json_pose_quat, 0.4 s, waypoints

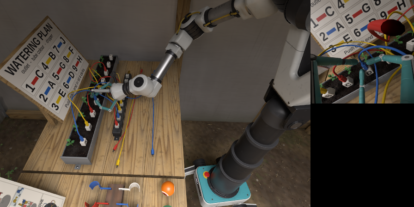R 719 -312 117, 89 -20 -41, -45 -42 -79, 26, tips 0 -20 168, 16 10 167, -17 9 167. Base. Camera 473 331 786, -8 -65 -76, -99 11 1
{"arm": {"position": [0.719, -0.312, 0.117], "rotation": [0.218, -0.679, 0.493, -0.499], "gripper": 0.026, "thumb": [0.000, -0.020, 0.168], "index": [0.016, 0.010, 0.167], "middle": [-0.017, 0.009, 0.167]}, "base": [0.000, 0.000, 0.000]}

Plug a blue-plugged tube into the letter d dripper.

{"arm": {"position": [0.719, -0.313, 0.119], "rotation": [0.219, -0.678, 0.493, -0.500], "gripper": 0.031, "index": [0.019, 0.011, 0.167], "middle": [-0.019, 0.012, 0.168]}}
